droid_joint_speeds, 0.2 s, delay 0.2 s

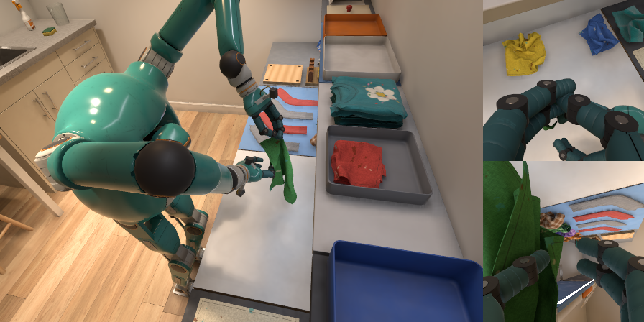R joints 116 41 -129 120 -39 -28 56, 420 62 211, 33 78 -53, -92 38 -1, 26, tips 0 -22 145, 12 21 147, -12 21 146. L joints 139 58 -118 125 -104 41 -10, 460 52 358, 56 -26 -78, -42 -91 0, 0, tips 0 0 143, 12 3 145, -12 -2 146. Torso joints 486. Base. Camera 526 -557 877, -20 67 -71, 97 22 -7

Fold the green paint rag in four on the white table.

[0.00, -0.01, 0.00, -0.01, 0.00, 0.00, 0.00, 0.79, 0.000, 0.000, 0.000, 0.000, 0.000, 0.000, 0.000, 0.000, 0.000, 0.00, 0.00, 0.00, 0.00, 0.00, 0.00, 0.00, 1.00, 0.000, 0.000, 0.000, 0.000, 0.000, 0.000, 0.000, 0.000, 0.000, 0.000, 0.000, 0.000, 0.00]
